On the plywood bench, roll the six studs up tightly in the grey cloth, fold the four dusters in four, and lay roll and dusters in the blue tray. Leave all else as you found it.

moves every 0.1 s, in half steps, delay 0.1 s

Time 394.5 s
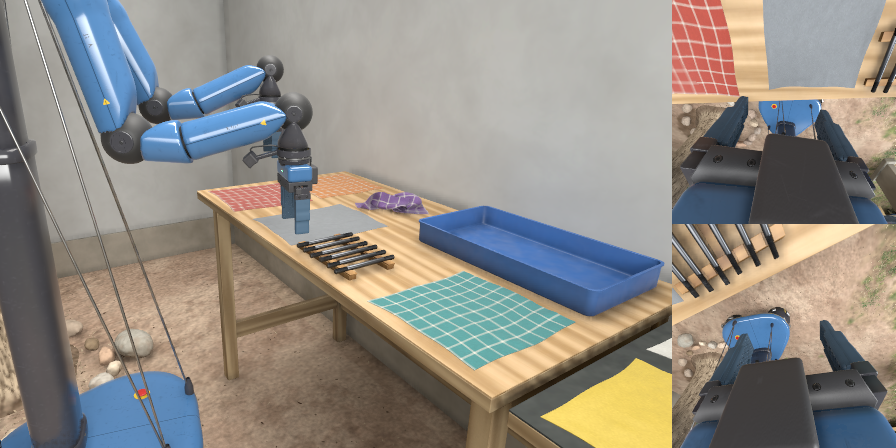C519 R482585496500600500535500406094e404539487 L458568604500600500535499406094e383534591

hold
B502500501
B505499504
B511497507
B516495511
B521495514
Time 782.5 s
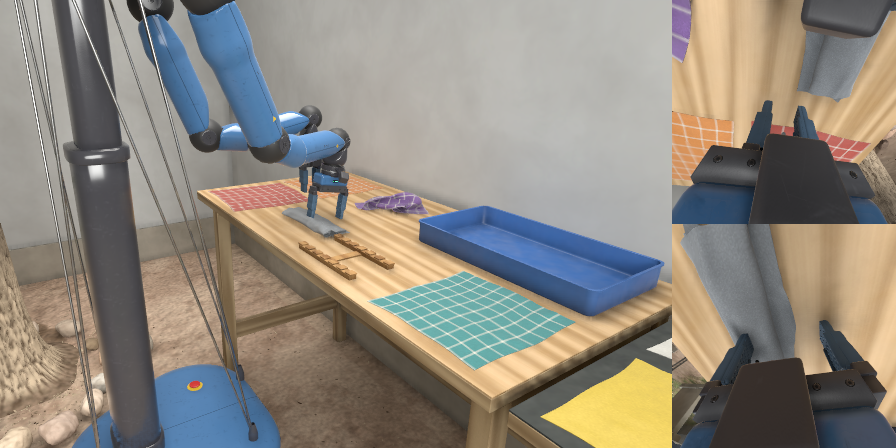C519 R496617605486599492582516554093e464550542 L483605637500600499416499446032e410556606

R497486497502500495500
R499482498503500497491
R500482500503500497500
R500486500503500497494
R500492500503500497500
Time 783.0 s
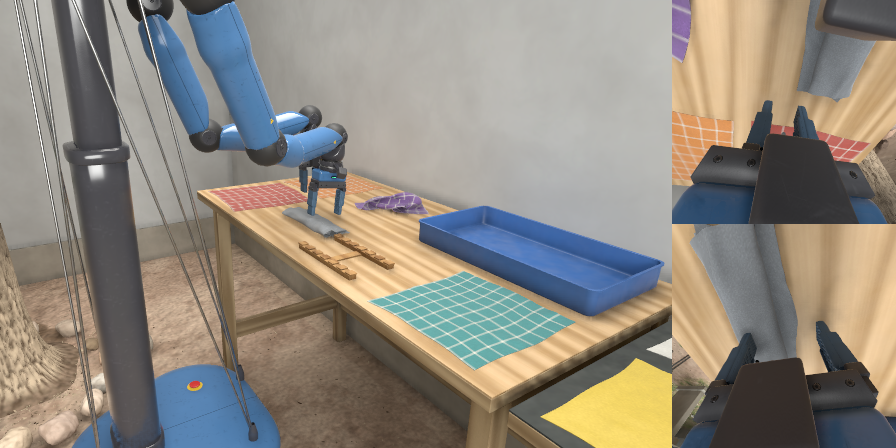C519 R496613605489599493583513555084e462551539 L483605637500600499416499446032e410556606

R501496502501500497491
R502498504501500497500
R502498504503500497490
R502500504503500497500
R502500505503500497489
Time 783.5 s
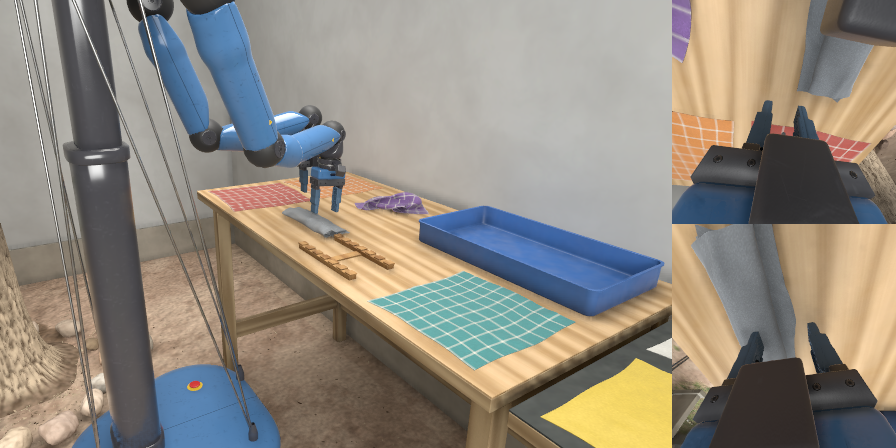C519 R496612605492600495583509555060e461552538 L483605637500600499416499446032e410556606

R502498505502500495500
R502498505502500495489
R501500508503500497500
R501500508503500497492
R502500505503500497500
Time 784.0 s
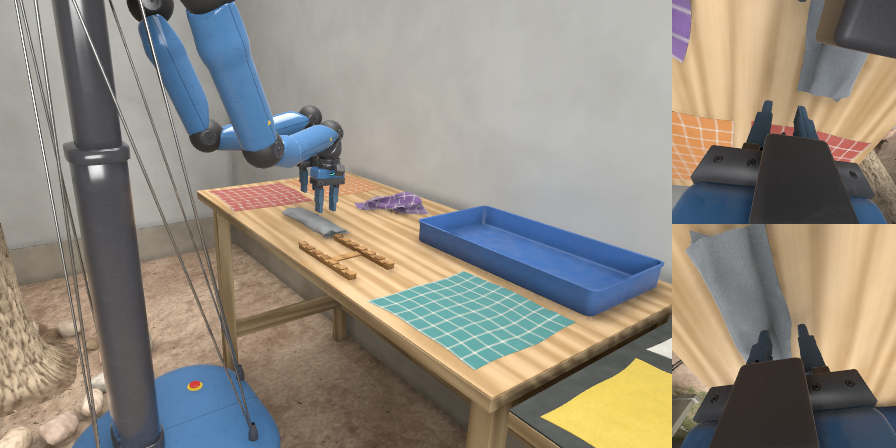C519 R496612607496600497583505555038e460552538 L483605637500600499416499446032e410556606

R502500505503502497494
hold
R502498504
hold
hold
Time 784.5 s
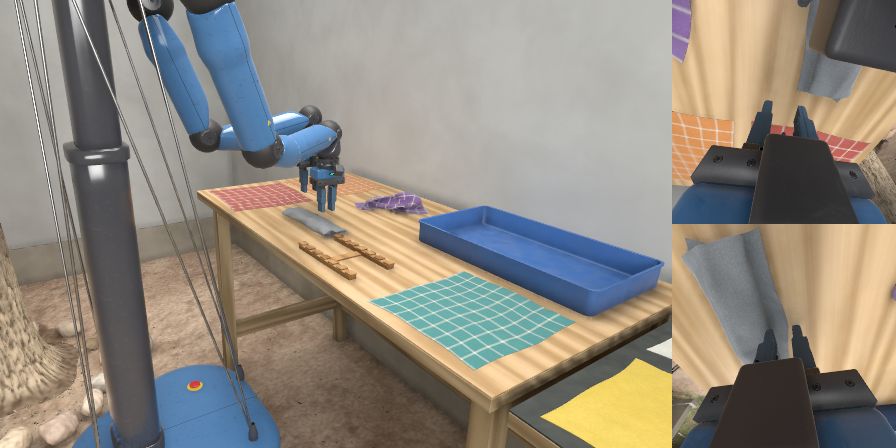C519 R497612608498600499584502554024e460552538 L483605637500600499416499446032e410556606

hold
R499500498500506500500
R499500498500514500500
R499500498499520498500
R499500498499524498500
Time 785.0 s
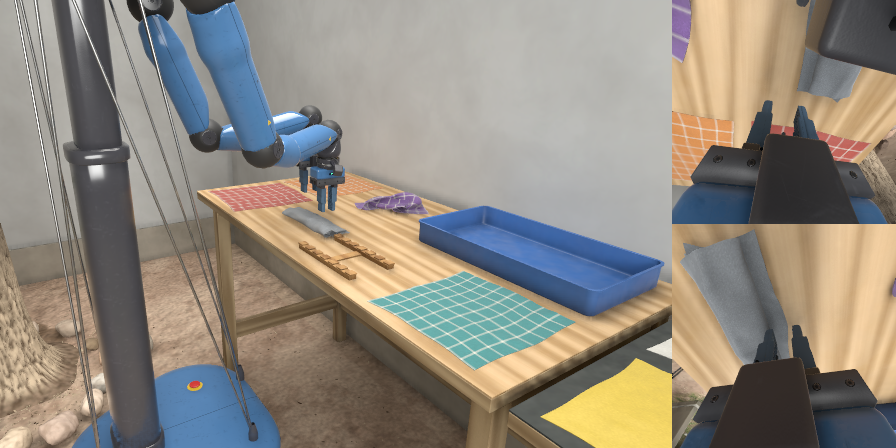C519 R497612608498600499586502551024e460552538 L483605637500600499416499446032e410556606

R497500499500528500500
R498500501500528500503
R500500500500530500500
R499498498500532500500
R499498498500534500500
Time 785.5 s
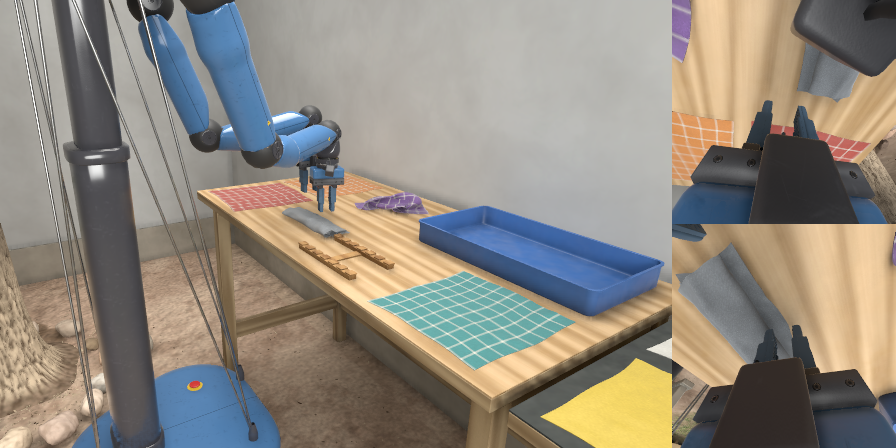C519 R497612608499600500597501526024e460552538 L483605637500600499416499446032e410556606

R499500498500536500500
R499500498500536500500
R499500498499536498500
R499500498499536498500
R499500498500538500503
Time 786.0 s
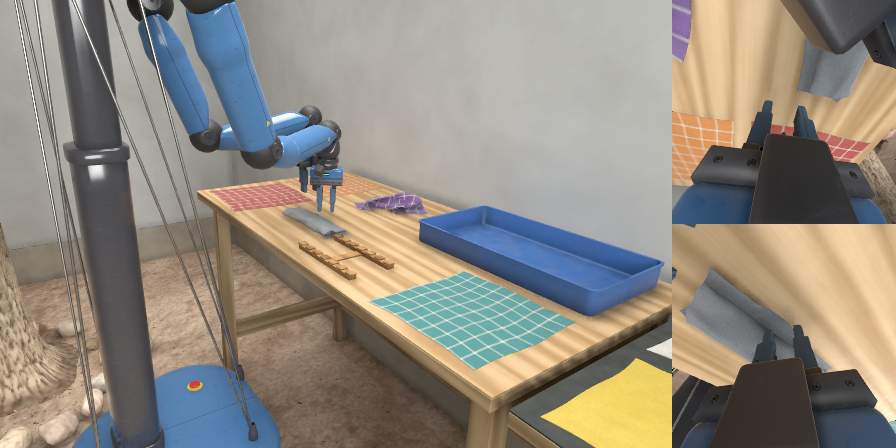C519 R497612608499600500600501495027e460553537 L483605637500600499416499446032e410556606

R499500498500538500500
R499500498500536500500
R499500498500536500500
R499500498500536500500
R499500498500534500500
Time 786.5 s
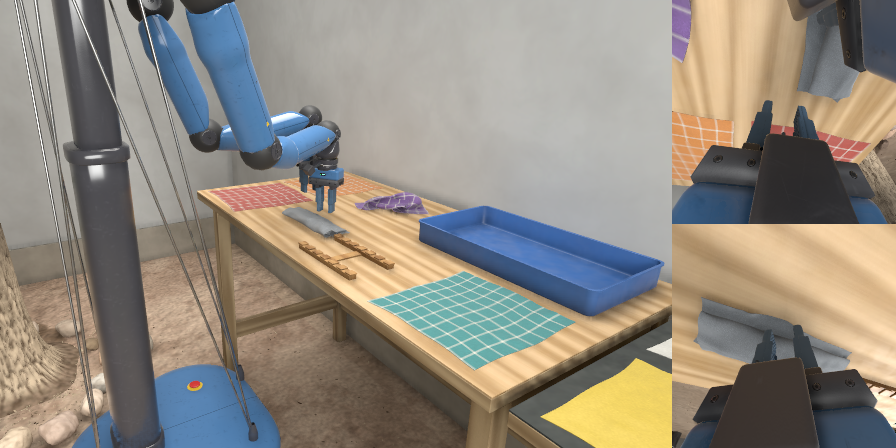C519 R497612607499600500590501457027e459553537 L483605637500600499416499446032e410556606

R497500499500532500504
R497500499500530500500
R499500498500528500500
R499500498500526500500
R499500498500524500500
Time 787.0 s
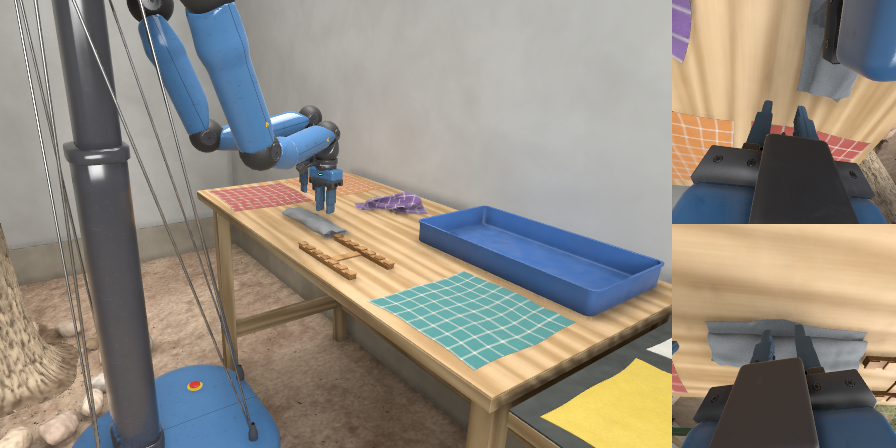C519 R496612607499600500573501432031e459553536 L483605637500600499416499446032e410556606

R499502498500522500500
R499502498500518500500
R499500498500514500500
R500500500500512500500
R500502500500508500500
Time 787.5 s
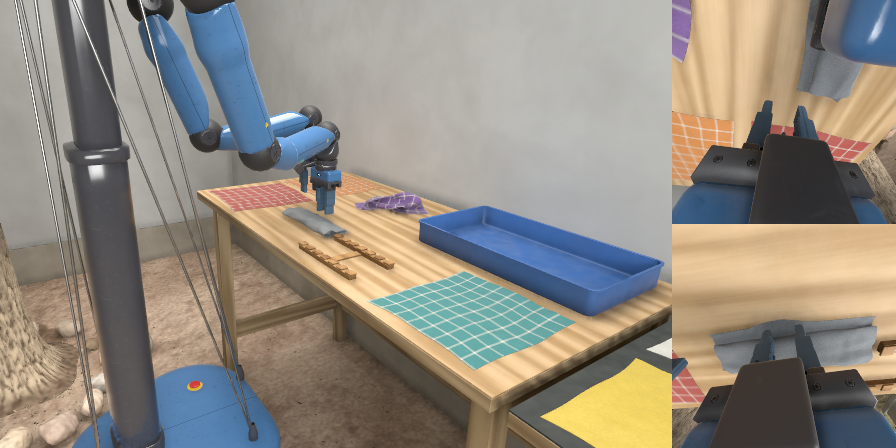C519 R496613607499600500560501420031e459553536 L483605637500600499416499446032e410556606

R500502500500504500500
R500504500
R500506500
R500510500
R497514499
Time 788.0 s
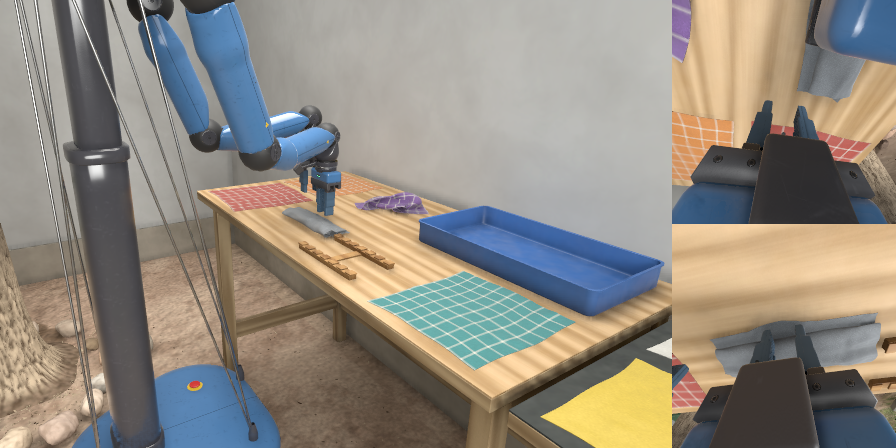C519 R496614607499600500555501417031e459553536 L483605637500600499416499446032e410556606

R497514499
R500514500
R500512500
R500510500
R500508500
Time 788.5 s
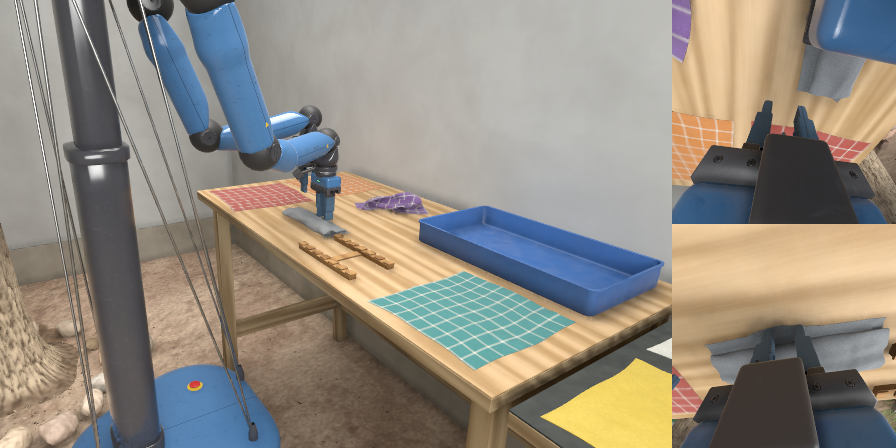C519 R496618607499600500555501417031e459553536 L483605637500600499416499446032e410556606

R500506500
R500504500
R499504498
hold
hold
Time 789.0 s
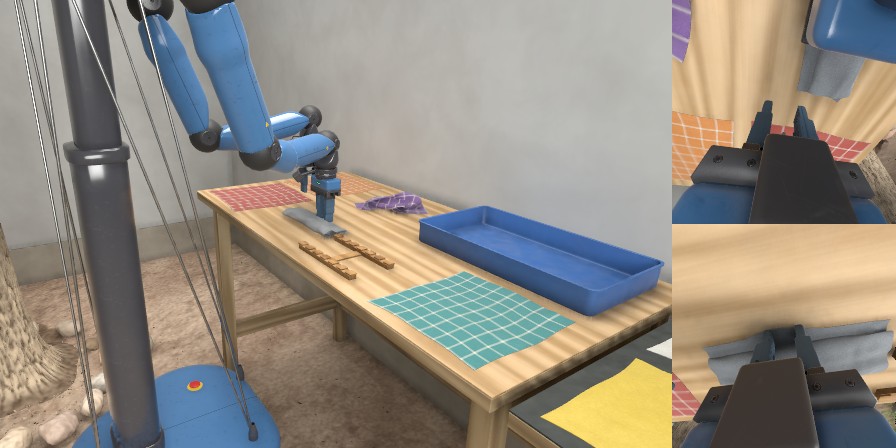C519 R496619607499600501555501417031e459553536 L483605637500600499416499446032e410556606

R500504500500500500494
hold
hold
hold
R499502498500500500495
hold
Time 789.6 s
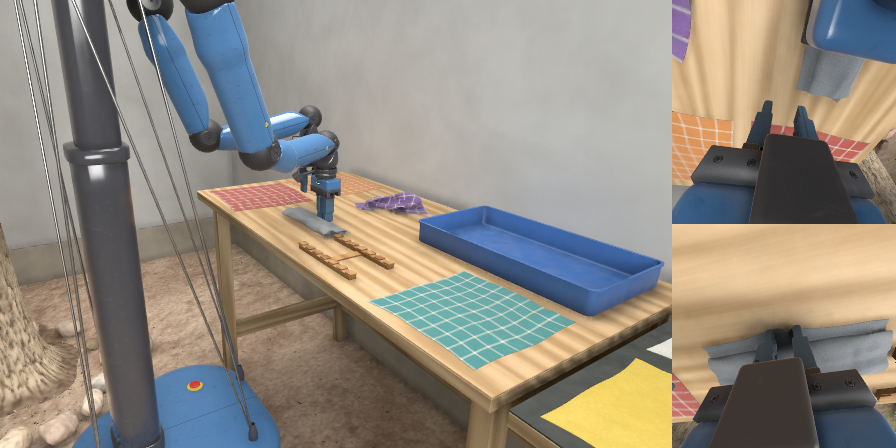C519 R496619607500600501555501417025e459553536 L483605637500600499416499446032e410556606

hold
hold
R500502500500500500495
hold
hold
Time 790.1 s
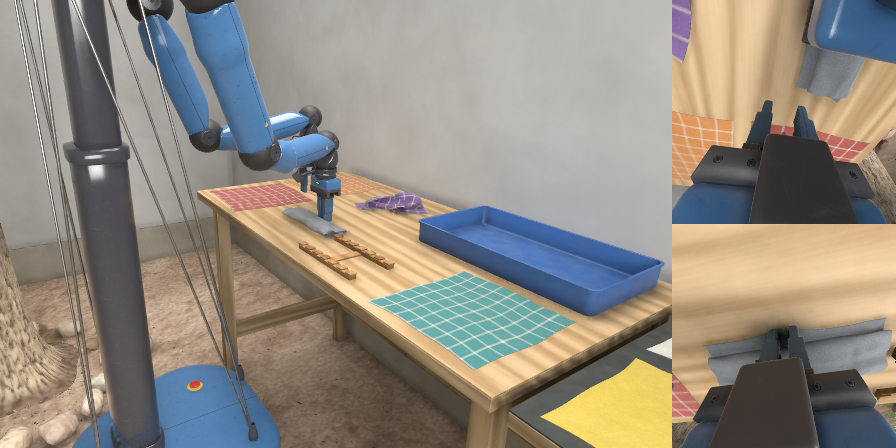C519 R496619607500600500555500417016e459553536 L483605637500600499416499446032e410556606

hold
R500502500500500500495
hold
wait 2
R500502500501500502495
R500502500501500502495
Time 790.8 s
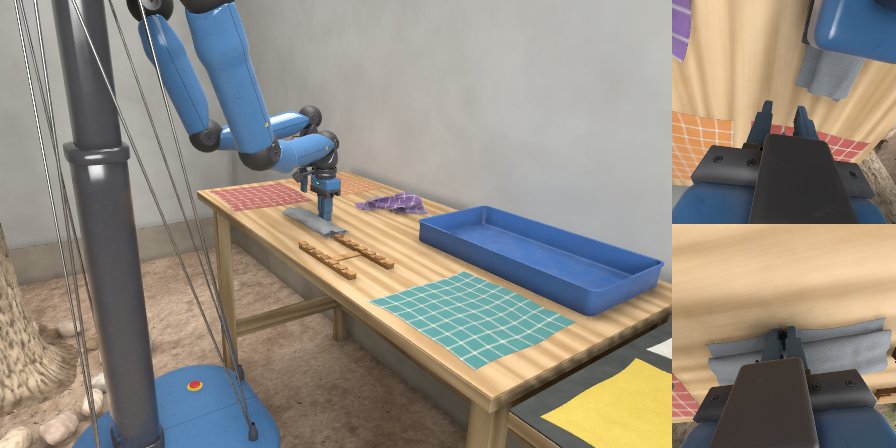C519 R496619607500600500555500417005e459553536 L483605637500600499416499446032e410556606

hold
hold
hold
hold
hold
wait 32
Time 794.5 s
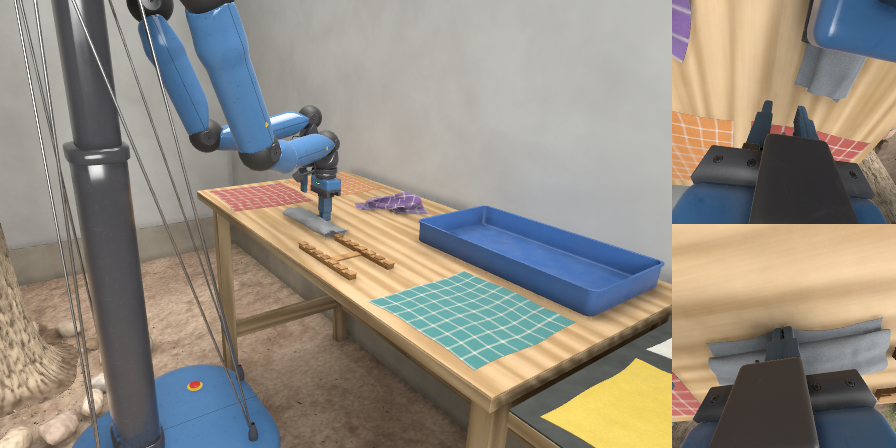C519 R496619607499600501555501417003e459553536 L483605637500600499416499446032e410556606

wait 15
R503502501
R504500505
R509496505500500500495
R512494508
R513492510
R514492511
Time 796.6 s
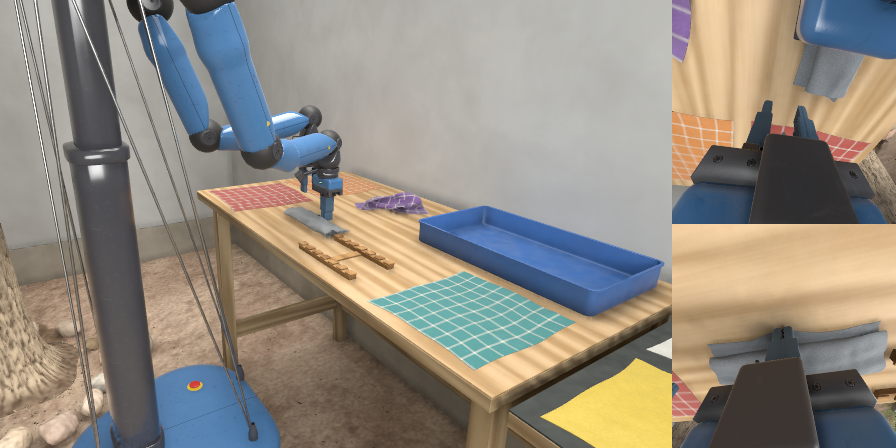C519 R497619607499600500555501417003e460553537 L483605637500600499416499446032e410556606

R516492511
R516492511
R516492512
R518494512
R520494511
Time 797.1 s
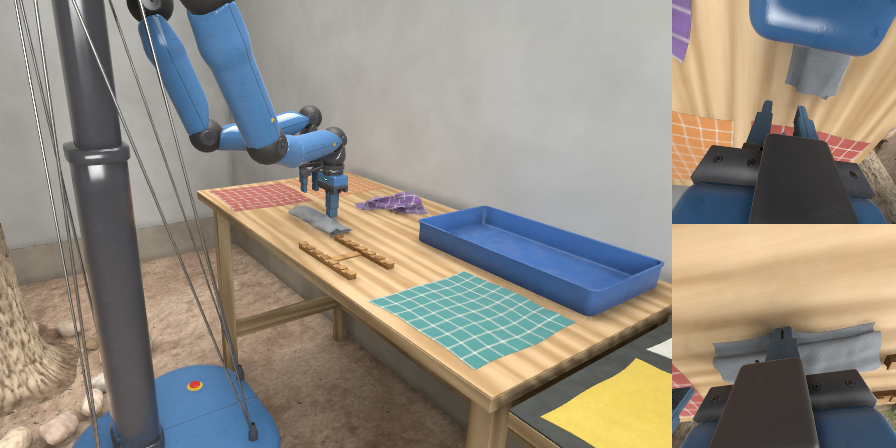C519 R502617610499600500555501417002e463550541 L483605637500600499416499446032e410556606

R522494515
R522494515
R522494515
R522494515
R522494516
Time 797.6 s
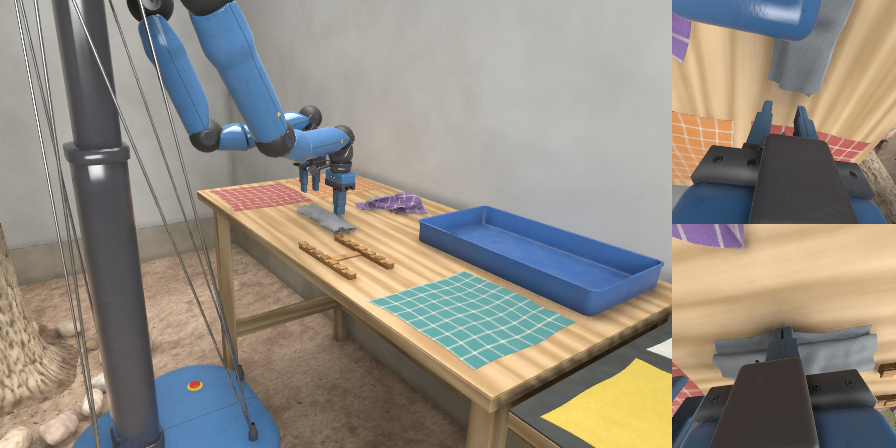C519 R507616614499600500555501417002e467547545 L483605637500600499416499446032e410556606

R522494515
R522492515
R522492515
R521494513
R518494512
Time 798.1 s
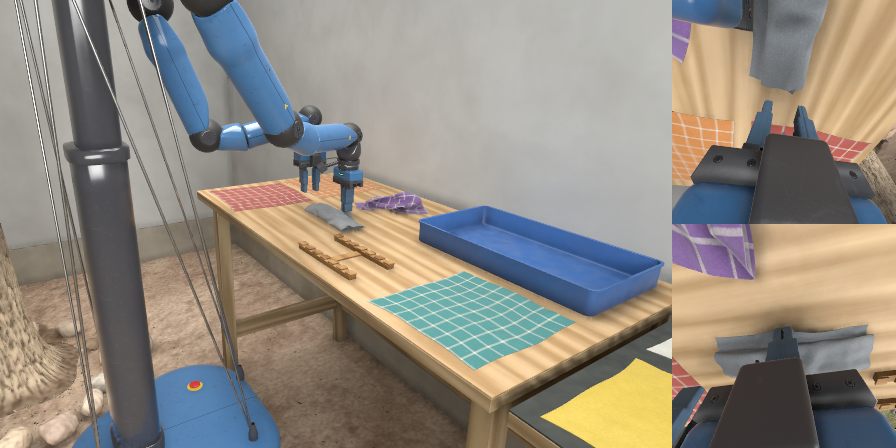C519 R513615618499600500555501417002e471542551 L483605637500600499416499446032e410556606

R516492511
R516490511
R513492510
R510492507
R509490505
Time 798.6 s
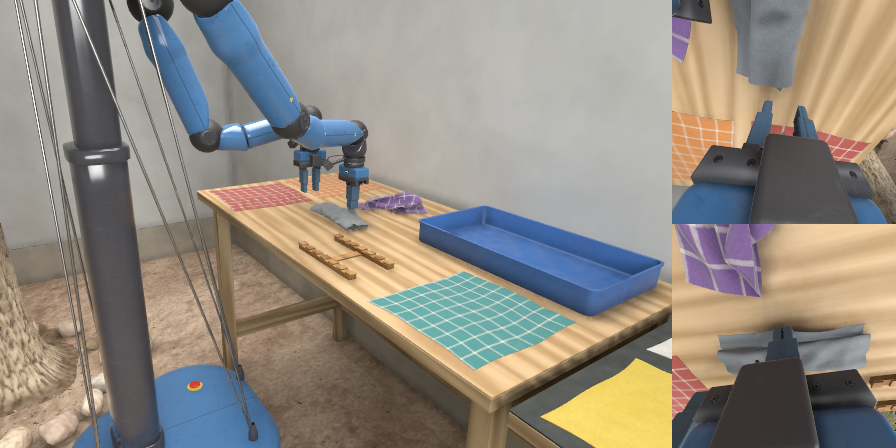C519 R517613621499600501555501417002e475537555 L483605637500600499416499446032e410556606

R506488504
R503486503499500498500
R503486503501500497500
R503484503503500497500
R503482501503500497500
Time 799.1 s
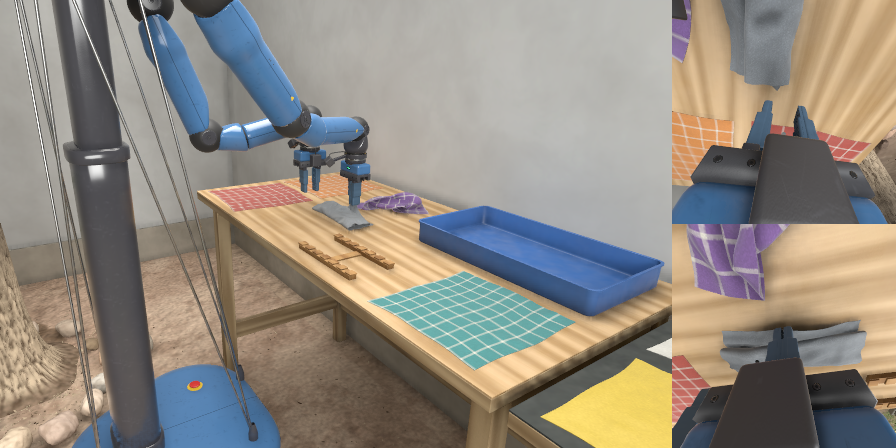C519 R519610622501600501555501417002e476537556 L483605637500600499416499446032e410556606

R503480501503500497500
R503480501503500497500
R503478503502500495500
R503476503504500494500
R503476501504500494500
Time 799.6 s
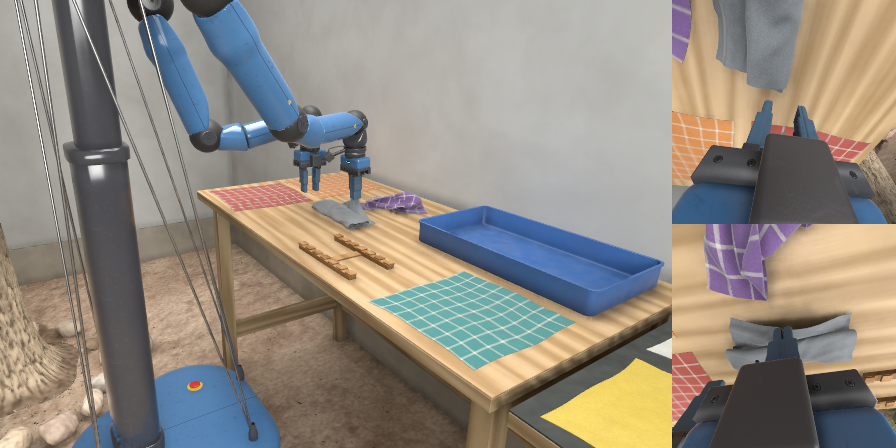C519 R520605622505600504555500417002e474539553 L483605637500600499416499446032e410556606

R502478499502500495500
R501478502502500495500
R501480502504500494500
R501480502505500496500
R501482502503500497500
